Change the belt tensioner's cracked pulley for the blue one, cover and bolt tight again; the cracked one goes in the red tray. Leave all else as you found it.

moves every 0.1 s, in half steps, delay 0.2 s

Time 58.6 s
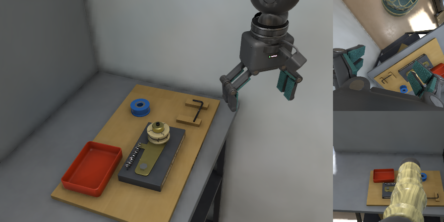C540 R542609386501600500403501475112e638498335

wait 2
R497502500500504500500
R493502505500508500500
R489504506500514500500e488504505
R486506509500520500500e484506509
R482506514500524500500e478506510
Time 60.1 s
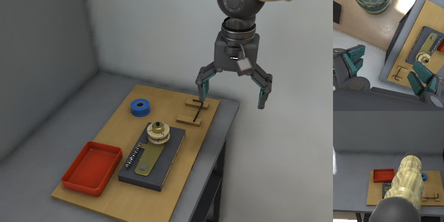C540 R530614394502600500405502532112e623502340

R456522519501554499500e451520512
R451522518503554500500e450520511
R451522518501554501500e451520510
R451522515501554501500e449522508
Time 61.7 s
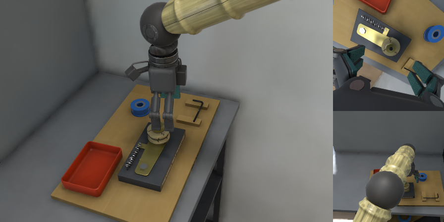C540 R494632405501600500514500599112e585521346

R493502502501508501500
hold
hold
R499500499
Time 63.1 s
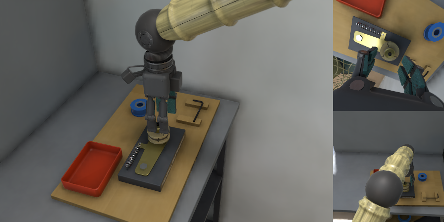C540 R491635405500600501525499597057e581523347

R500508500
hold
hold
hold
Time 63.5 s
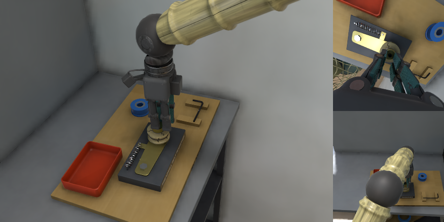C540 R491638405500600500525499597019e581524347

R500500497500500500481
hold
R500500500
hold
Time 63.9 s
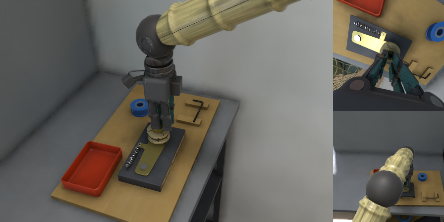C540 R491638405500600501525499597009e581524347

R500500500500496500500
R500500500500488500500
R500500503500476500500
R500500503500464500500e518512525
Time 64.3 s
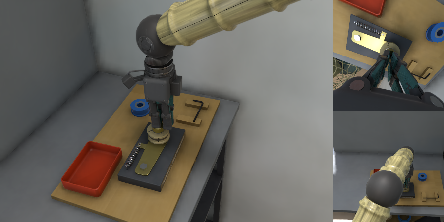C540 R491638405500600501523499597008e581524347

R499500504500448500500
R499500507500430500500
R498500509500412500500e532530545
R495500509500396500500e537540555
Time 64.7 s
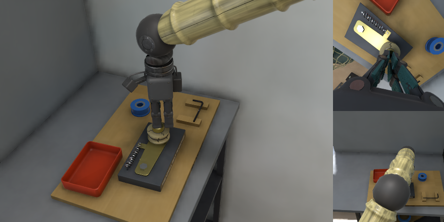C540 R491638406501600501491499600008e584526352

R492500509500386500500e534544555
R490500508500384500500e530546551
R489502503497384500500e525546544
R487502502497386500500e521548540
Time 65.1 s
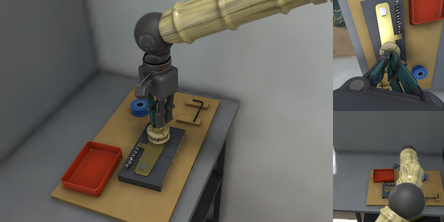C540 R490638408501600501423500564008e591533362

R489502498500388500500e519546536
R490502496500388500500e519544533
R490502493499388501500e513542530
R491502492497390500500e513540528
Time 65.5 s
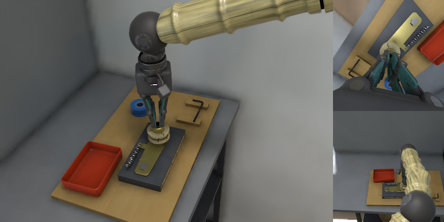C540 R487638409501600501400501494008e595543370

R494502489499390499500e513540525
R497502489499388499500e514538523
R498502487497388500500e512536522
R501502487497388500500e515534522
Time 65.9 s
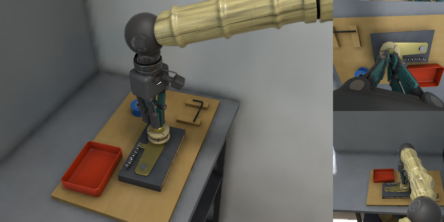C540 R485637408501600501437501422008e598551375

R504502487499390499500e514534521
R505502488499390499500e515534519
R509502490499388499500e518534519
R511502491499390499500e517532518
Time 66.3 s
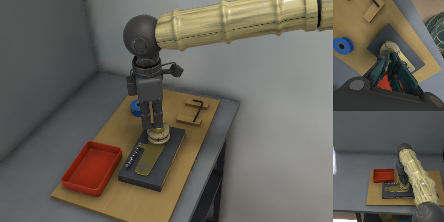C540 R484637405500600501526501403008e600558380

R512502492499394499500e518530516
R512502495499394499500e515526513
R513502498500394497500e515528513
R513504501500402497500e513526512
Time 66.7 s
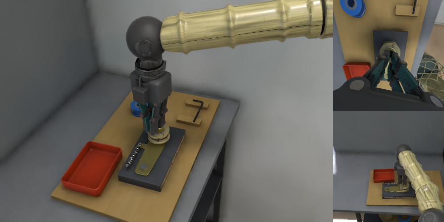C540 R486637403500600501588501453008e604564383

R511504502499416499500e513520509
R509504502499442499511e507516507
R506504503500472497500
hold
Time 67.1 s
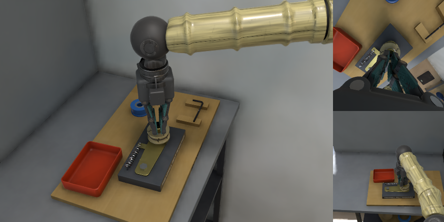C540 R488637402500600500598500518008e607569386

R500500500500500500500
hold
hold
R496500499500530500500
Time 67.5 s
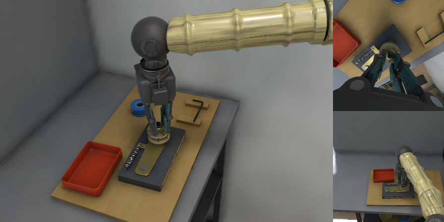C540 R488638403500600501597500525019e608570386

R490498496500560500500e488486492
R487498496500584500500e484484491
R489500501500600500500e484478488
R490498505500606500500e482474487
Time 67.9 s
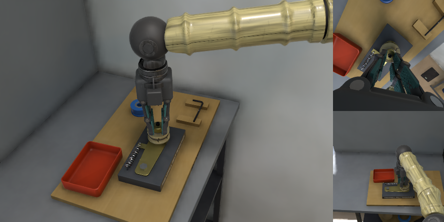C540 R487638402500600500600500496019e606568385

R490498505500608500500e484472485
R490500508500608500500e484472485
R493500510500608500500e486474485
R495500512500608500500e486474485
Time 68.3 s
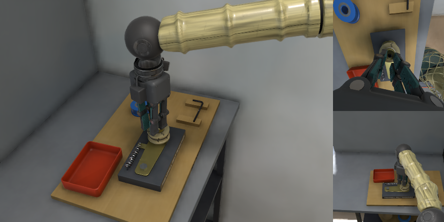C540 R485638403500600500574500432019e603563382

R498498511500608500500e488472484
R501498511501608501500e491470484
R503498511501608501500e491470484
R505498510500608500500e490468481
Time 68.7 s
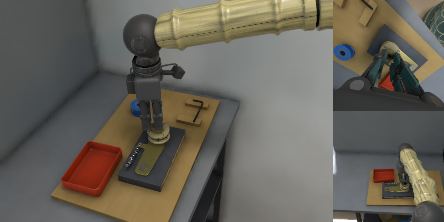C540 R484638406501600500502500400019e600557379

R506500508500608500500e489466479
R509500508500610500500e490464478
R512498505500612500500e492462476
R511498502500612500500e490462475
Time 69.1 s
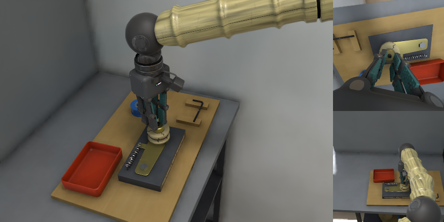C540 R485638408501600501422501438019e597550375

R513498501500612500500e489458471
R511500499500614500500e485456465
R511498497500614500500e482456463
R510498492500614500500e479456460
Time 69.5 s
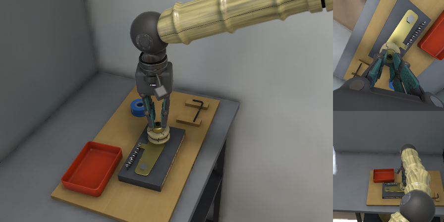C540 R488638409501600501402501518019e595542369

R509500490500614500500e475456456
R508500488500612500500e471458452
R505500488500612500500e466460448
R502500489500606500500e465466449
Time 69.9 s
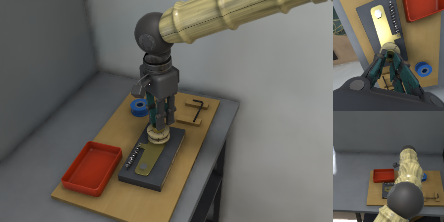C540 R491638407501600500449500586019e590532361

R501498490500588500500e468474455
R500498494500560500481e476484467
R500500497500528500500
hold
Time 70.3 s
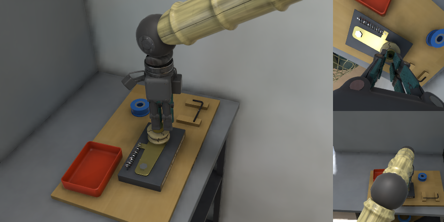C540 R491638405500600500518500598019e583525350

hold
hold
hold
R500500503500472500500
R500500506500440500500e524516533
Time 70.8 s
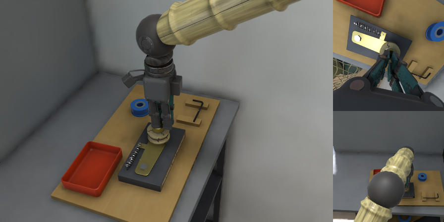C540 R491638405500600500525500597008e582524348

R500500508500412500500
R496500510500394500500e538536553
R495500509500388500500e538544556
R492502509500386500500e534546552
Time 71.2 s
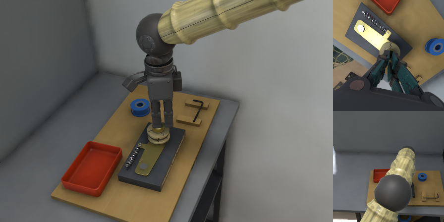C540 R491638406501600500486500599008e586527354

R490502508500386500500e528546547
R488502505499386501500e525546544
R487502502499386501500e521546540
R487502499500386500500e516546536
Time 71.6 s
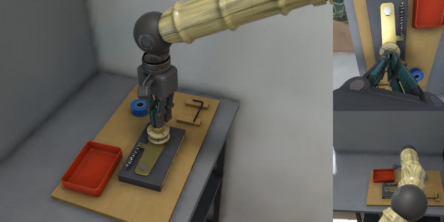C540 R489637409501600501416500555008e593536365

R487502496500388500500e514544532
R488502495499390501500e511542529
R491502492499390501500e511540526
R492502490500392500500e511536523
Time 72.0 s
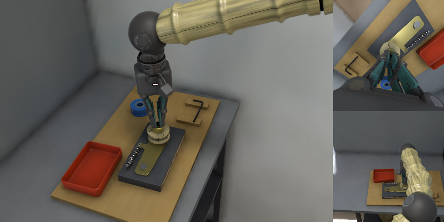C540 R487637409501600501401501484008e596546372

R494502489499392499500e511538523
R495502488497392500500e511536521
R498502487497390500500e512534519
R501502487499390499500e515534519
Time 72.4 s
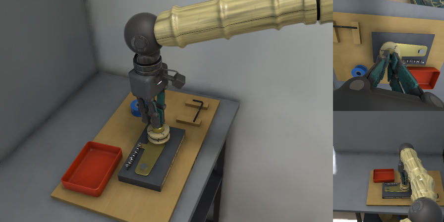C540 R485637407501600501453502412008e598553377

R504502487499392499500e515534519
R505502488497392500500e517532518
R508502488499392499500e516528515
R509502490499392499500e516528515
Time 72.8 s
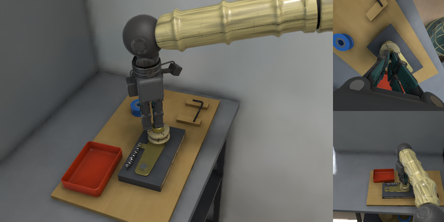C540 R484637405501600501533501406008e601560381

R511502494499392499500e516528515
R512502495499392499500e516528515
R511502497499398499500e513526512
R510502498499412499500e510522509
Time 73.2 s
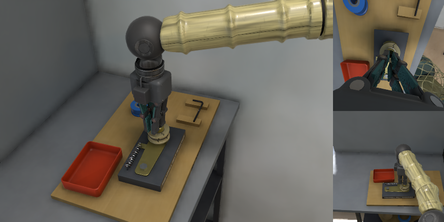C540 R486637403500600501591500459008e605566384

R507502501499436499511e507518507
R503502500499468499500
hold
hold
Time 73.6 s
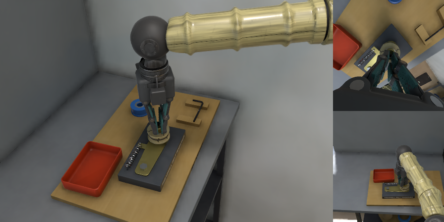C540 R488637402500600501597500522013e607570386

hold
hold
R497500500500528500500
R494498500500560500500e493484493
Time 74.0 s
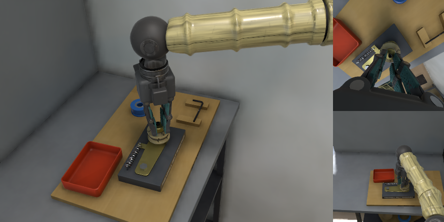C540 R488637402500600500597500526019e607571386

R490496499500584500500e488482492
R489498501500598500500e485480489
R489500503500604500500e484476488
R490500505500606500500e485474487
